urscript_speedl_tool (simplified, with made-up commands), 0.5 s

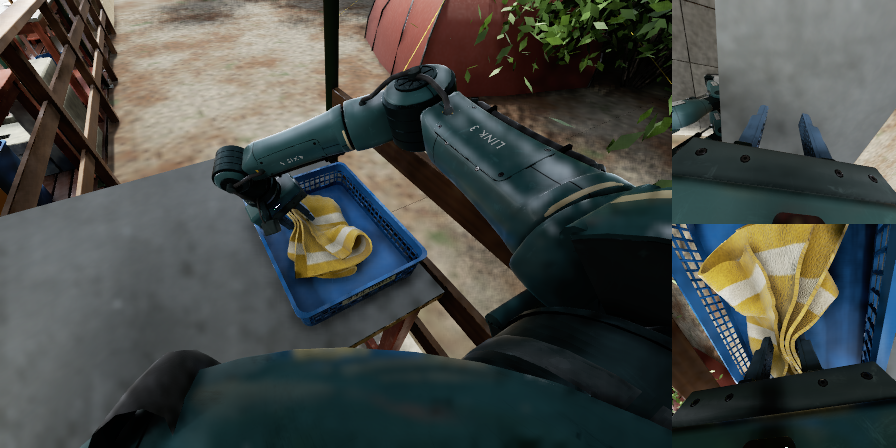R -76 457 419, 44 86 23, -75 50 -42, 32. L -514 288 41, -7 98 16, -46 -18 87, 44. Base. Head -28 48. Camera 1302, 0 74 67, 100 0 0

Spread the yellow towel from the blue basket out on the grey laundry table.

right: speedl(in_tool([-0.002, 0.024, -0.036, 0.00, 0.00, 0.00]), a=5)
right: rq_move(181)
left: speedl(in_tool([0.000, 0.000, 0.000, 0.00, 0.00, 0.00]), a=5)
left: rq_move(153)
set_base([0.000, 0.000, 0.000])
set_head([0.00, 0.00])
